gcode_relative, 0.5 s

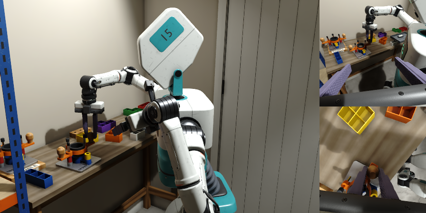R 445 -216 942, 1 0 -100, -98 20 -1, 32. L 236 232 1148, 32 -83 -46, -89 -43 16, 128. Base. Camera 234 1264 1515, -8 -96 -28, -100 8 0

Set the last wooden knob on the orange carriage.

T1 G91 G1 X0.0 Y0.0 Z0.0 A0.1 B0.0 C-0.3 S47.3
